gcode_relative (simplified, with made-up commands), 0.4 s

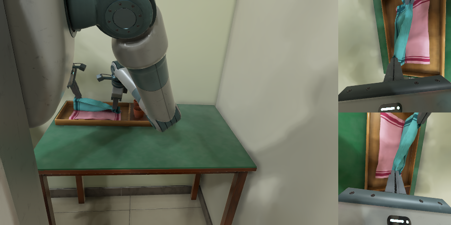R 712 -226 67, 44 11 -89, 90 -12 42, 2. L 790 -44 92, 41 -18 -89, -90 5 -42, 1. Base. Camera -385 -221 591, 86 -23 -45, -21 -97 9

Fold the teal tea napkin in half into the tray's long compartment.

T1 G91 G1 X-15.0 Y1.7 Z-14.9 A-0.4 B0.3 C0.0 S0.0
T2 G91 G1 X-25.1 Y5.2 Z-22.1 A0.6 B-0.1 C0.1 S0.0
